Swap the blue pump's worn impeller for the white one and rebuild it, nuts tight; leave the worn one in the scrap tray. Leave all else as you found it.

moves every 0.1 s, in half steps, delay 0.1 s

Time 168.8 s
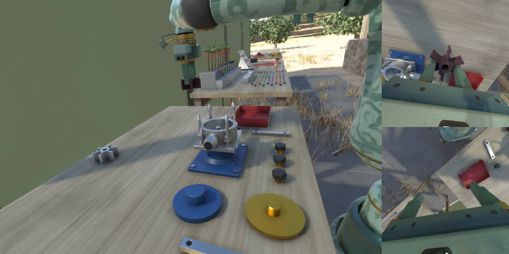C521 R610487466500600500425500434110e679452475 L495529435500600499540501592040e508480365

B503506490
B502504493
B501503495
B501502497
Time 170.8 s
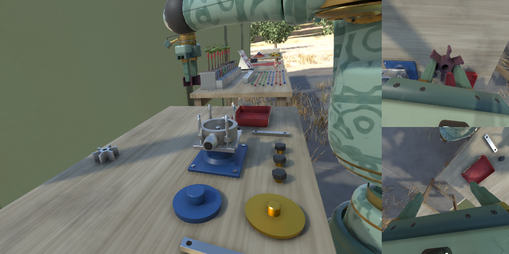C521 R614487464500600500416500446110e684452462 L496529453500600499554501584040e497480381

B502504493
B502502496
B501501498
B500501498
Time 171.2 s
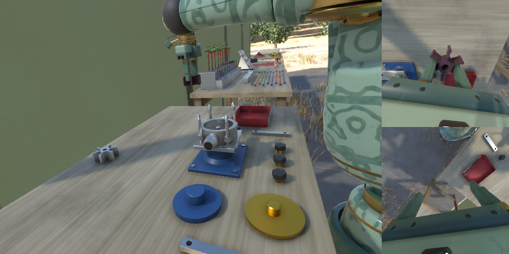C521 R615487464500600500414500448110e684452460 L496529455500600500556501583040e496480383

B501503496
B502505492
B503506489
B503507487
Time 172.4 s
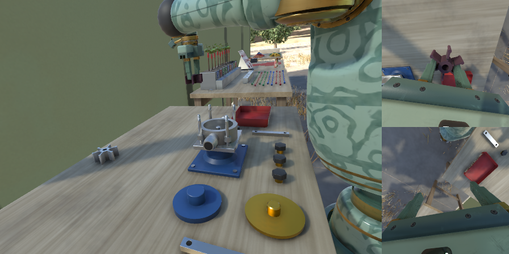C521 R617487463500600500410500456110e686452453 L498529464500600500563501578040e492480393

hold
hold
hold
hold
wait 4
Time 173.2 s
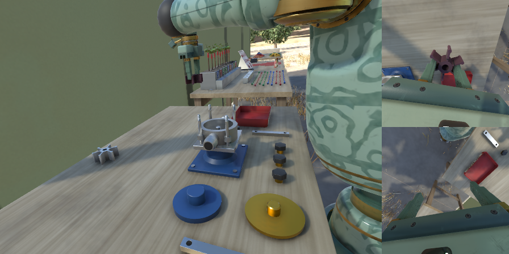C521 R617487463500600500410500456110e686452453 L498529464500600500563501577040e491480393

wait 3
L529498494
L561498487
L590498483
L610498480
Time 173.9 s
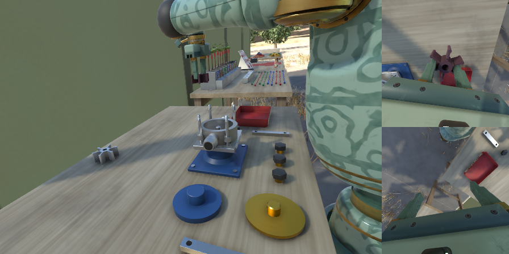C521 R617487463500600500410500456110e686452453 L507529463499600500563501578040e491481393

L622500478498500498500
L624502476
L622512476
L616528479
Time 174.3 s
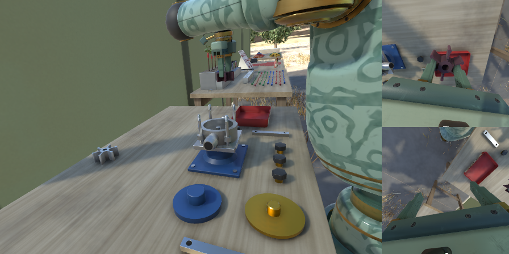C521 R617487463500600500410500456110e686452453 L534530458499600499563501577040e496483397

L604554481
L587578483e541564518
L559596487e534574509
L535602493e524570499
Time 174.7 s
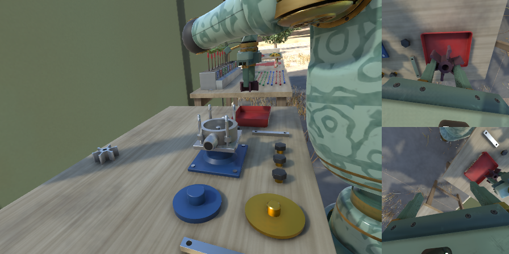C521 R617487463500600500410500456110e686452453 L555544455500600499563501577040e505492403

L518584495e515554494
L506556497e507536493
L500528498
hold
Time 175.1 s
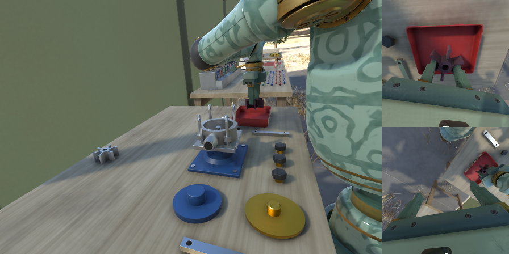C521 R617487463500600500410500456110e686452453 L558560454500600499563501577040e509504402

hold
hold
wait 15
L502518498
L502538498
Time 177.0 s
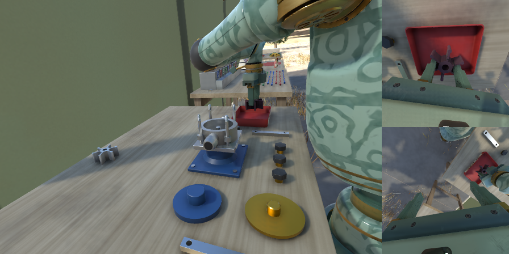C521 R617487463500600500410500456110e686452453 L558561454500600499563501577040e509505402

L500546500
L500542500e504510497
L500534498
L500524498
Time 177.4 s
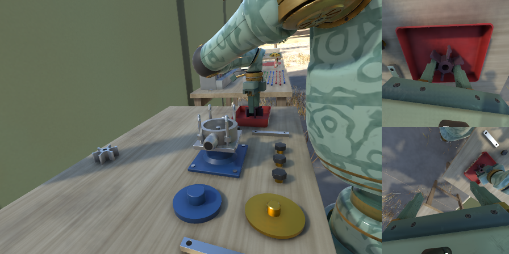C521 R617487463500600500410500456110e686452453 L558570454500600499563501577040e511509401

L500514498
hold
hold
hold
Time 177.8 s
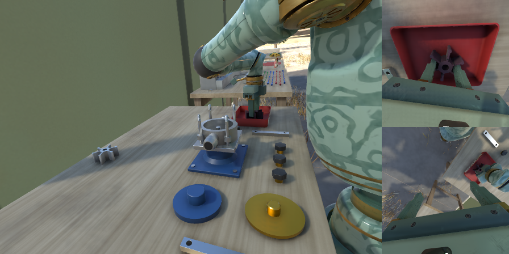C521 R617487463500600500410500456110e686452453 L558572454500600500563501577040e511510401

hold
hold
hold
hold
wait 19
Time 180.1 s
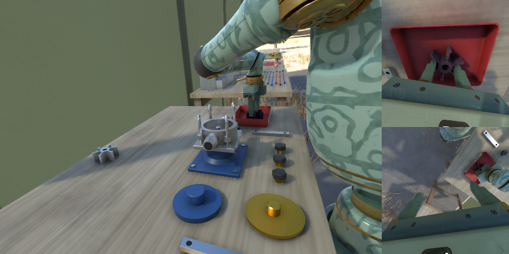C521 R617487463500600500410500456110e686452453 L558572454499600500564501577040e511510401

hold
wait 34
L500500500500500500500
hold
hold
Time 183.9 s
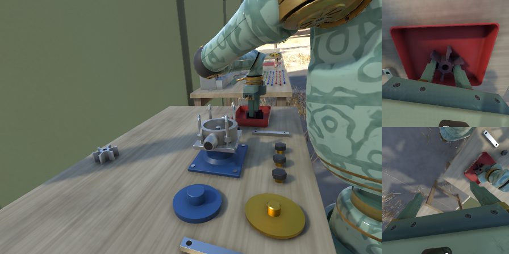C521 R617487463500600500410500456110e686452453 L558572454500600500563501577040e511510401

hold
L500500498500500500510
hold
hold
L500498500
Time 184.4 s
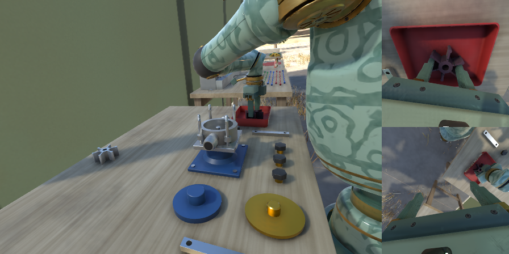C521 R617487463500600500410500456110e686452453 L558573454500600500563501577050e511510401

L500496500
L500480500
L495462497
L472460486500502500500
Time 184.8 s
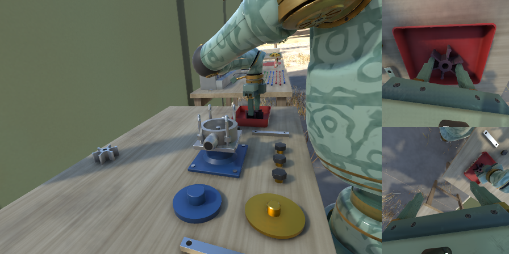C521 R617487463500600500410500456110e686452453 L558570454499600500564501577050e511509401

L440472474498508498500
L412486462498522498500
L392492455500534500500
L386496450500536500500
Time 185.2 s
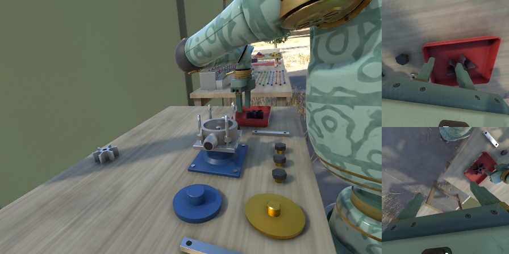C521 R617487463500600500410500456110e686452453 L543564448500600499572500569050e499504395

L386500450500532500500
L386500450500530500500
L386498452500530502500
L386498452500530502500
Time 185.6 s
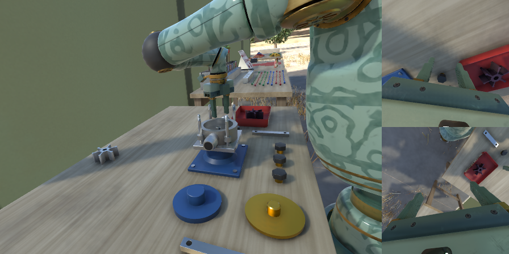C521 R617487463500600500410500456110e686452453 L518564436500600500587500549050e481500378

L388500452498528500500
L386500452498528500500
L384498450500530500500
L386498450500530502500
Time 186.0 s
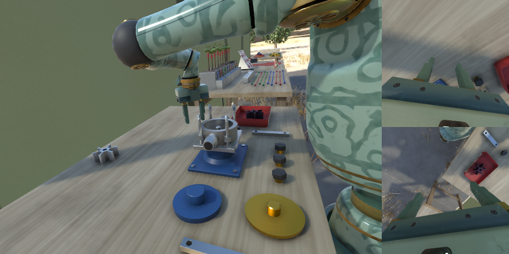C521 R617487463500600500410500456110e686452453 L492564425500600499596500528050e471495361

L388500452500528502503
L386498452500528500500
L386498452500530500500
L386500450500530502500
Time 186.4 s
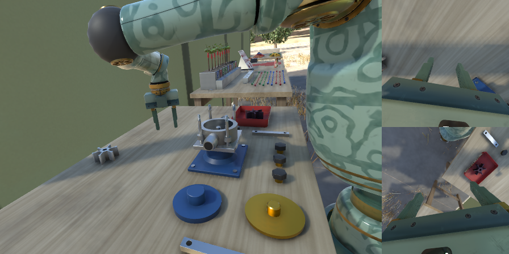C521 R617487463500600500410500456110e686452453 L467564414501600499600499507053e467492346

L386500450500530502500
L386498450500530502500
L388498452500532502500
L390502453500534502500
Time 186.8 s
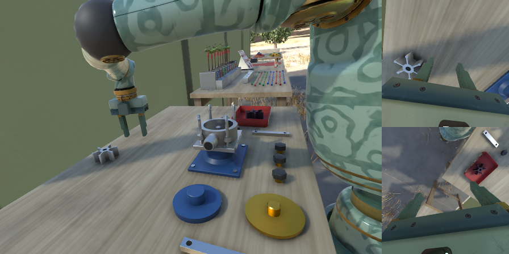C521 R617487463500600500410500456110e686452453 L442564403500600499599500484053e466490339

L394504455500534502500
L418508465498524502500
L446510477498512502500
L474506490
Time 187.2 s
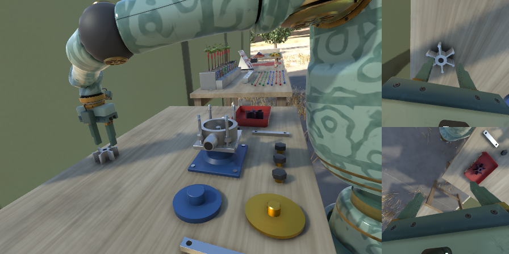C521 R617487463500600500410500456110e686452453 L422565394500600499593499464053e467491341

L493502497
hold
hold
hold
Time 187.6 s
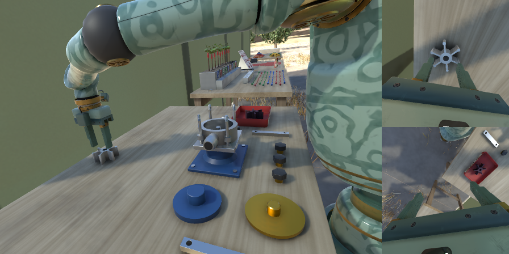C521 R617487463500600500410500456110e686452453 L420566393500600499593500463053e467492343

hold
L503502506500464500500
L504510512502432500500
L503528508502450500500
L502542500
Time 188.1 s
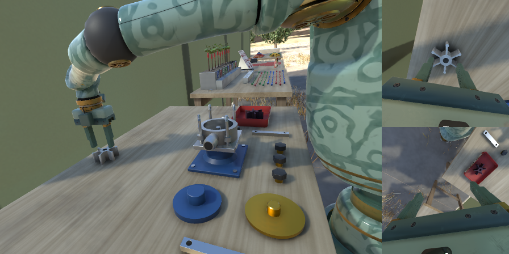C521 R617487463500600500410500456110e686452453 L420567395500600499599500488053e467493344

L500532500500498500500
L500512500500500500460
L500502500500500500460
L502500500500502500460
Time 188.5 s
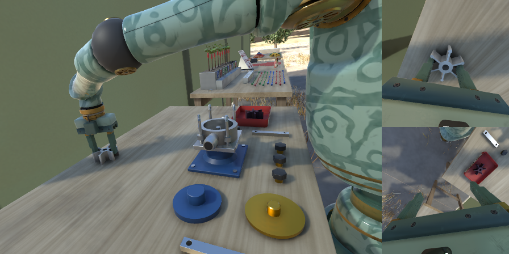C521 R617487463500600500410500456110e686452453 L420573395500600499600500496053e468496346

L502500500500502500460
hold
L500498498
L500494498
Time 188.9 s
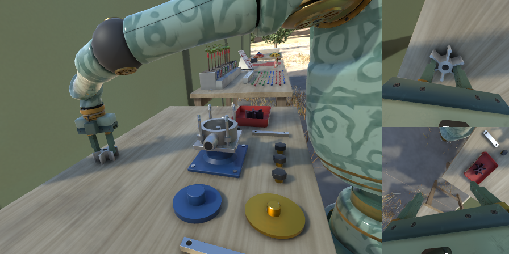C521 R617487463500600500410500456110e686452453 L420573395500600499600500495041e468496346

L500474500
L500452500
L500436500
L502426500
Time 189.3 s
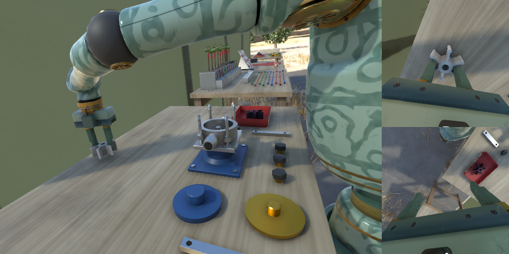C521 R617487463500600500410500456110e686452453 L420566395500600499600500495041e467493344

L500422498
L500422500
L502422500
L502424500
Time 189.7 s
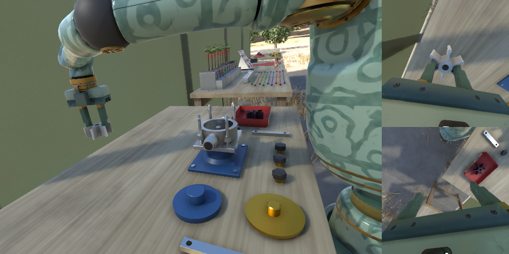C521 R617487463500600500410500456110e686452453 L420549395500600499600500495041e466486341

L500424500
L500426500
L500440500
L502456500
